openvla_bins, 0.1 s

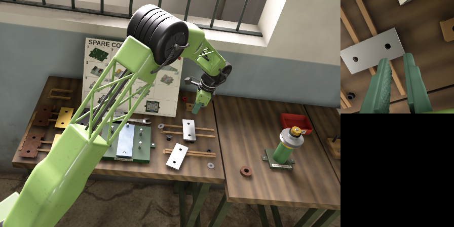R 103 -9 1395, -32 69 65, 12 -65 75, 18. Base. Camera 1003, 15 -72 -68

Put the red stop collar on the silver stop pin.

130 115 142 130 120 123 45 128 128 128
